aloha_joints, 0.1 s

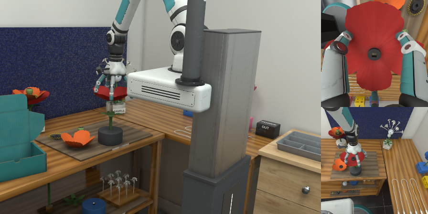R joints 14 31 117 0 32 43, 510 -114 242, 0 0 -100, 54 -84 0, 152, tips 0 -88 147, 82 -27 147, 50 69 147, -47 65 148, -81 -26 147. Torso joints 864. Camera -601 1117 641, 55 -79 -26, -81 -58 6
[0.249, 0.537, 2.039, -0.006, 0.567, 0.752, 0.96, 0.000, -0.088, 0.147, 0.082, -0.027, 0.147, 0.050, 0.069, 0.147, -0.047, 0.065, 0.148, -0.081, -0.026, 0.147, 0.864]

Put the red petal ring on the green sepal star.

[0.252, 0.541, 2.042, 0.011, 0.565, 0.724, 0.87, 0.000, -0.083, 0.148, 0.073, -0.025, 0.150, 0.046, 0.062, 0.150, -0.046, 0.064, 0.149, -0.072, -0.026, 0.150, 0.864]
